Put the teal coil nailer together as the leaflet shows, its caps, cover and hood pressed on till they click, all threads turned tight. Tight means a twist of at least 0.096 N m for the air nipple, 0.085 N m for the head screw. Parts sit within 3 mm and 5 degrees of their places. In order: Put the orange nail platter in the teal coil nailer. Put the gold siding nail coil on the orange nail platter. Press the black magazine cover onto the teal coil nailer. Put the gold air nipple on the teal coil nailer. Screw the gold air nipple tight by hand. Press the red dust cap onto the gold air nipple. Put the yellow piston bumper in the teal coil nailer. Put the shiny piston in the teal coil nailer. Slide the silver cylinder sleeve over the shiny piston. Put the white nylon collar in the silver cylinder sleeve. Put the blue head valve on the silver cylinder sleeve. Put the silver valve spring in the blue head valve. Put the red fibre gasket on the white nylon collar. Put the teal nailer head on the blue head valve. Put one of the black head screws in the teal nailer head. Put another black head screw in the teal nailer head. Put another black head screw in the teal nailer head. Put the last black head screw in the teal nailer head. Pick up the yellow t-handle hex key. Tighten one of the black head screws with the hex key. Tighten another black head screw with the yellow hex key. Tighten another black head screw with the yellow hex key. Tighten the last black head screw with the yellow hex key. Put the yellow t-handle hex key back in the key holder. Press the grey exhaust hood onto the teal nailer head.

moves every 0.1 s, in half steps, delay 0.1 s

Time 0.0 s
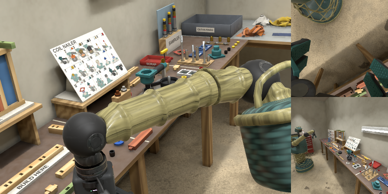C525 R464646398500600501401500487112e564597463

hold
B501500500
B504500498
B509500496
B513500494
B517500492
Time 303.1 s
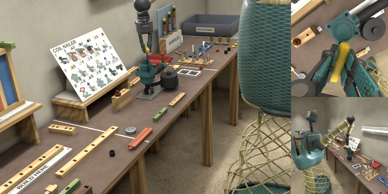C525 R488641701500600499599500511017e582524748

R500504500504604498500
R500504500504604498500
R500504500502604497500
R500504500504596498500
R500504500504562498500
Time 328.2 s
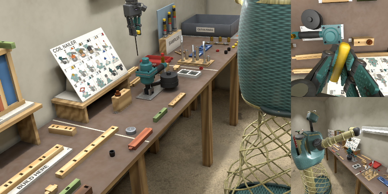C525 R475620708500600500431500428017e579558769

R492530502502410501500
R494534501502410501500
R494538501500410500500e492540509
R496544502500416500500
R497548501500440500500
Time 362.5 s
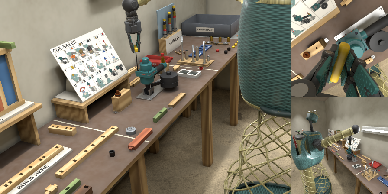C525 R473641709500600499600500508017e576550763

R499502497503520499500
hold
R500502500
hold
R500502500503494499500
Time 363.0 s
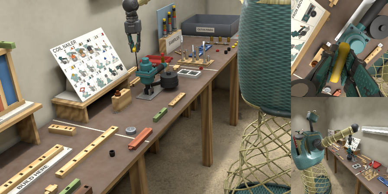C525 R473641709500600499599500484017e576548762

R500500500503488499500
R500492500503486499500
R500484500502486501500
R500478500502490501500
R499474497501490498500
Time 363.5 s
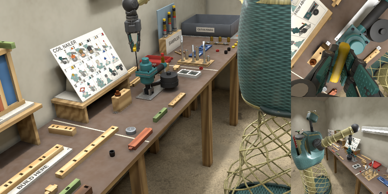C525 R473640710499600500600501492017e576548762

R499460497501476498500
R503448499500458500500
R504448501500434500500
R506454502500416500500e512516515
R506462502500408500500
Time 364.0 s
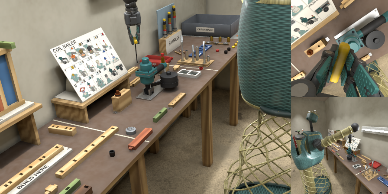C525 R474629709500600500597500525017e579546762

R506466502500406500500
R509468501500406500500
R511470502500406500500
R512474503500406500500
R512478503500408500500
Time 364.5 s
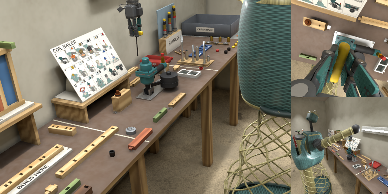C525 R476620710500600500544500590017e582550766

R515482503500408500500e509522516
R515484503500406500500e508526517
R517488504500406500500
R518492505501406498500
R521494504501406498500
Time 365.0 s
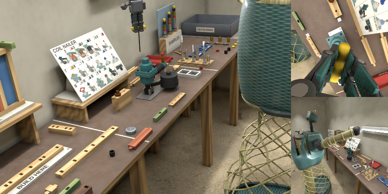C525 R480615712499600500460500592017e585555771

R521496504500406500500
R523500506500406500500
R524504507500408500500
R524506507500408500500e517530518
R524508507498406499500
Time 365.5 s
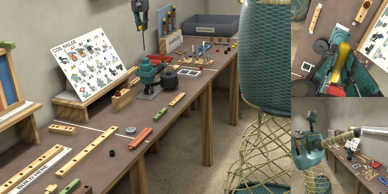C525 R486615713499600500404499528017e589560775

R521512504500406500500
R518514505500406500500
R518518505501406498500
R517522504501408498500
R515524503500408500500e510532514
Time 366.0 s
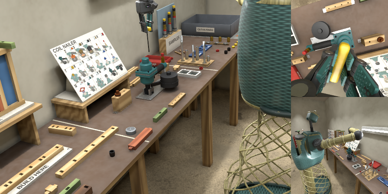C525 R492618715500600500417500444017e593567779

R512526503500406500500
R512530503500406500500
R509532501500406500500
R509538501500408500500
R507544500500418500500e503534509
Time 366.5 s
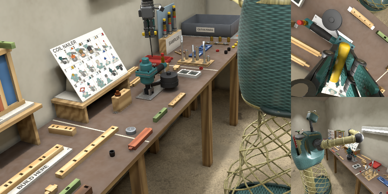C525 R495626716500600500489500401017e595575782

R504550501500444500500
R503548499500470500500
R501526498499488502500
hold
R501498498500500500500
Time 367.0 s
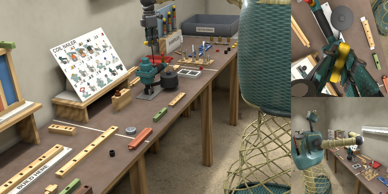C525 R496637717500600500533500406017e596581783

hold
R500502500
R502506497
R503510495
R501512496
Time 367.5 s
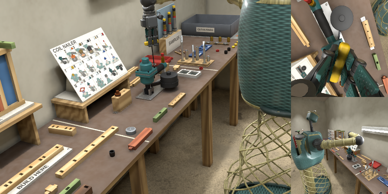C525 R496638716500600500534500406017e596581783

R499510497
R501506498
hold
hold
R498506499498530499500
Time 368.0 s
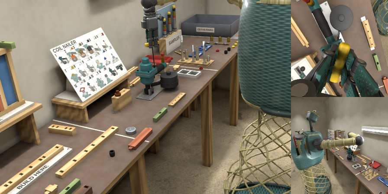C525 R497639716499600501534501406017e596582784

R498506499498562499500
R498506499498574499500
R498506499498576499500e498500499
R498506499500576500500
R498504499500576500500
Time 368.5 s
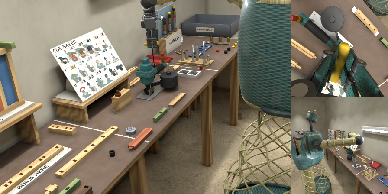C525 R496639716500600500485500401017e596580783

R498504499500576500500
R498504499500574500500e502500501
R498506499500560500500
R501506498500544500500
R501506498500524500500
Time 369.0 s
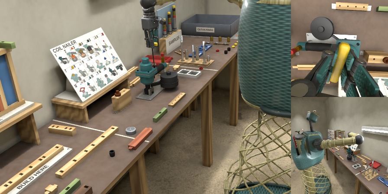C525 R496640716500600500428500431017e595579783

R501506498500508500500
hold
hold
R498502499500544500500
R498502499500586500500
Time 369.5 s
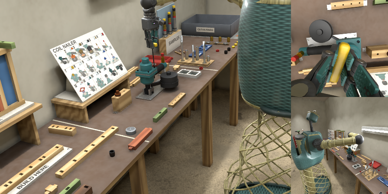C525 R496640716500600500419500441017e596579783

R498502499500604500500e501492498
R498502499500604500500
R500502500500606500500
R500502500500606500500e503492499
R501502498500606500500
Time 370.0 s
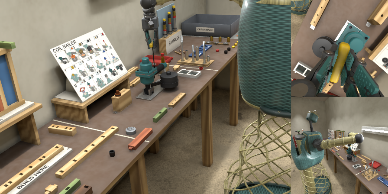C525 R496640716500600500405500532017e596576782

R499502497500606500500
R499502497500606500500e501490498
R499502497500606500500
R500502500500606500500
R500502500500604500500e504488498
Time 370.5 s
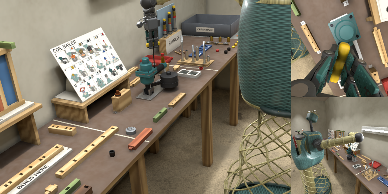C525 R496640716500600500473500596017e596573782

R500502500500604500500
R500502500502604501500e501492498
R501502498502606501500
R500504500500606500500
R500504500500604500500
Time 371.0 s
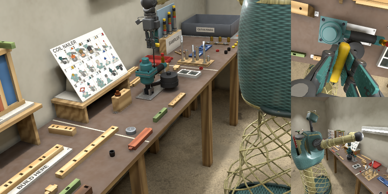C525 R497640716500600500565500576017e597569781

R498504499501604498500e497484493
R498504499501606498500
R498504499501606498500e496488495
R500504500501604498500
R500504500501604498500
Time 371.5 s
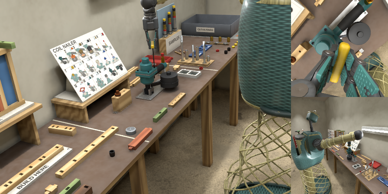C525 R497640716500600500599500489017e597565780

R498504499501600498500e497484493
R499504497501566498500
hold
R500504500500504500500
hold
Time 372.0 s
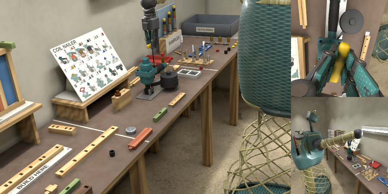C525 R496641715500600500577500436017e597562778

hold
R500496500500496500500
R500488500500484500500
R500488500500450500500
R500492500500416500500
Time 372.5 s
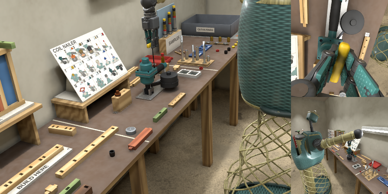C525 R496639716499600500582500443017e597562779

R500498500500400500500e498520506
R500500500502396501500
R501500498502396501500
R501498498500396500500e498520506
R498498499500396500500
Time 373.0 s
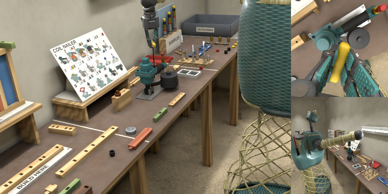C525 R497639716500600500595500532017e597565780

R497500501500396500500
R500500500500396500500
R501500498500396500500e499518504
R498500499500396500500
R498500499500396500500
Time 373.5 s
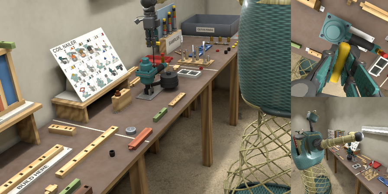C525 R496639716500600500527500596017e597570781

R498498499500396500500
R501498498499396502500e499518504
R498498499499396502500
R500502500500396500500
R498500499500396500500
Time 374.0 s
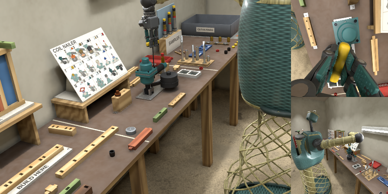C525 R496639716499600500436500577017e596573782

R499500497500396500500e496516502
R499498497500396500500
R498500499500396500500
R498500499500394500500
R501500498500396500500e501514503
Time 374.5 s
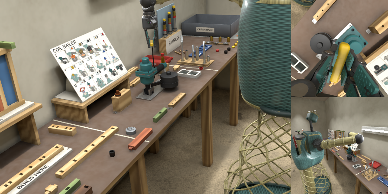C525 R496639716500600500400500491017e596576782

R501498498500396500500
R501498498500396500500
R501500498500394500500e496516502
R501500498499394502500
R501500498499398502500
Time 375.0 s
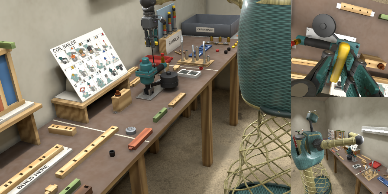C525 R496639716500600500452500412017e595580783

R501500498500428500500
R499500497502468501500
hold
R501498498500500500500
hold
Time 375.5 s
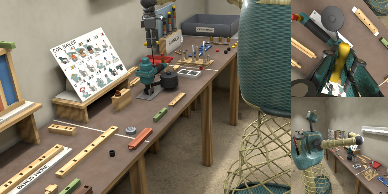C525 R496639716500600500493500400017e595581783

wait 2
R501500498
R501504498
R500508500
R500508500500508500500
R501504498500522500500
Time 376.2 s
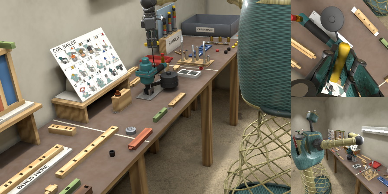C525 R496640716500600500492500400017e596581783

R501502498500530500500
R500502500501534498500
R498502499501554498500e500498500
R498502499500584500500
R500502500500600500500
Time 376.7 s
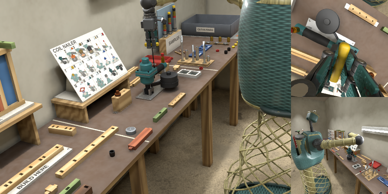C525 R496641716500600500462500408017e596581783

R500502500500604500500e498496499
R498502499500606500500
R498502499500606500500
R498502499500606500500
R499502497500604500500e501494498
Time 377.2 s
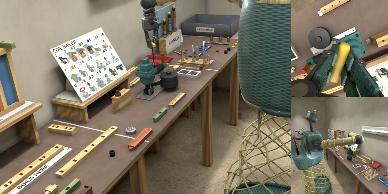C525 R496641716500600500402500478017e596578783

R499502497500604500500
R501502498500606500500
R500502500500606500500e504492501
R501502498500606500500
R500502500500606500500
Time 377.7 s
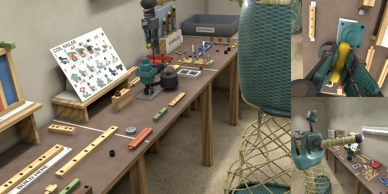C525 R496641716500600500428500569017e596575782

R501502498502604501500e503492499
R501502498502604501500
R500502500500606500500
R500502500500606500500
R498502499501604498500e499490497
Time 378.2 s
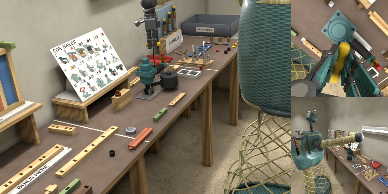C525 R497641716500600500517500599017e597572782

R498502499501606498500
R500502500503606499500
R501502498502604501500
R501502498502604501500e501488496
R500502500501606498500
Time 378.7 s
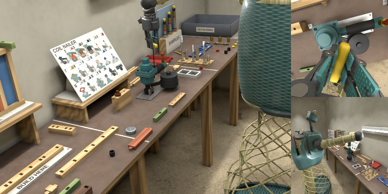C525 R497641716500600500591500541017e597568780

R497502501501606498500
R498502499501606498500e496486495
R501502498501604498500
R500502500501574498500
R500502500501532498500
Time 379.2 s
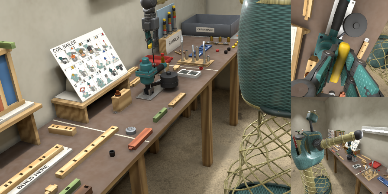C525 R496641716499600500585500447017e597564779

hold
hold
R500494500500496500500
R500488500500484500500
R500488500501450498500
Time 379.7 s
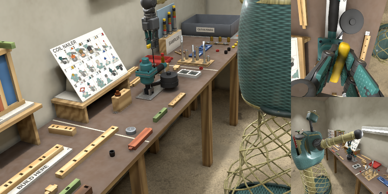C525 R496641716500600500577500436017e597563779

R501494498502416501500e499514504
R501498498500400500500
R500500500500396500500
R500500500500396500500e500522507
R501498498499396502500
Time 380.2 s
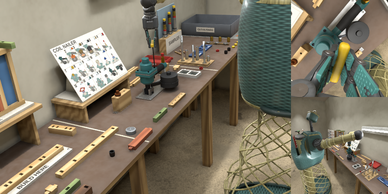C525 R497639716500600500600500503017e597565780

R500500500499396502500
R500498500500396500500
R500500500500396500500
R498500499500396500500e498516503
R498500499500396500500
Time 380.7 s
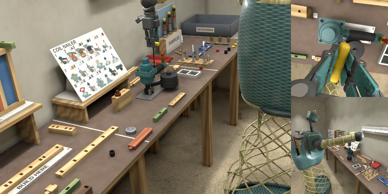C525 R497639716500600500554500584017e597570781

R498500499500396500500
R498498499499396502500e499516504
R499498497499396502500
R501500498500396500500
R498500499500394500500e496516502
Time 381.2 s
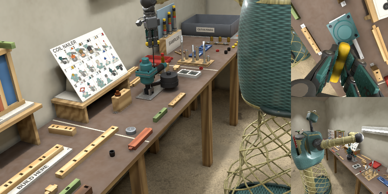C525 R496639716500600500461500592017e596574782

R498500499500396500500
R498500499500396500500
R499498497500396500500
R499500497500394500500e498516503
R499500497499396502500
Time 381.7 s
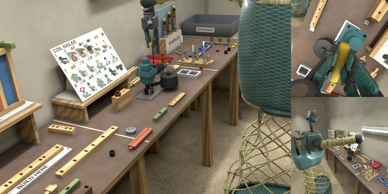C525 R496639716500600500402500520017e596576782

R500500500499396502500
R501498498500396500500
R501498498502396501500e497512501
R499498497502396501500
R501500498500396500500
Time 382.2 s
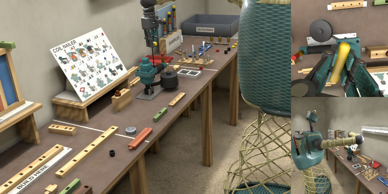C525 R496639716500600500428500430017e596580783

R501500498500398500500
R501500498500426500500
R501498498500466500500
hold
hold
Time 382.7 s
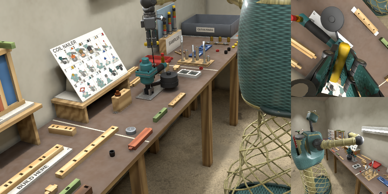C525 R496639716500600500492500400017e596581783

R498500499
R498502499e497510501
R499506497
R501510498500502500500
R500506500500514500500
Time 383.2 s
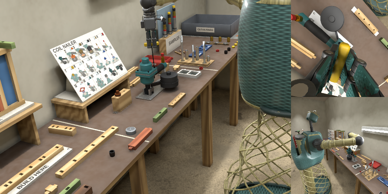C525 R496640716500600500492500400017e595582783

R498504499500526500500
R498502499500532500500
R499502497500538500500
R498502499500562500500
R498502499500588500500e502498501
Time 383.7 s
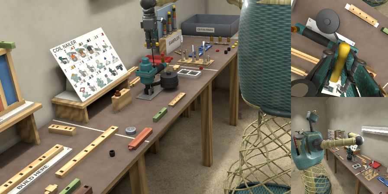C525 R496641716500600500464500407017e595582783

R498502499500602500500
R499502497502606501500
R499502497501606503500
R498502499501606503500e503496499
R500502500499604502500
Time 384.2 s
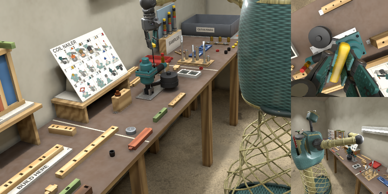C525 R496641716500600501403501475017e595579783

R500502500499604502500
R500502500501606503500
R499502497502606501500e503492499
R499502497500604500500
R498502499499604502500
